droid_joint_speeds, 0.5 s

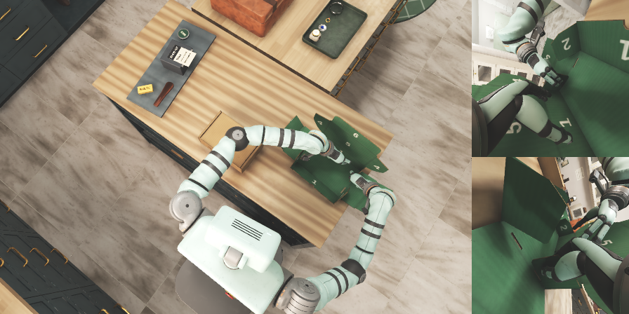R joints 41 34 -10 82 97 -86 -47, 590 -201 29, 40 9 -91, 11 98 14, 0, tips 13 35 104, 14 44 106, 3 45 106. L joints 91 25 -78 67 101 -44 -27, 603 -90 90, 43 -2 -90, -1 100 -3, 75, tips 13 3 104, 17 -84 106, 4 -84 105. Torso joints 256. Base. Camera 76 -33 1444, 20 20 -96, 60 -80 -4

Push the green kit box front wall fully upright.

[0.00, 0.00, 0.00, 0.00, 0.00, 0.00, 0.00, 1.00, 0.000, 0.000, 0.000, 0.000, 0.000, 0.000, 0.000, 0.000, 0.000, 0.30, 0.28, -0.25, 1.11, -0.88, -0.22, 1.79, 0.14, 0.000, -0.003, 0.000, 0.000, 0.003, 0.000, 0.001, 0.002, 0.000, 0.000, 0.000, 0.000, 0.000]
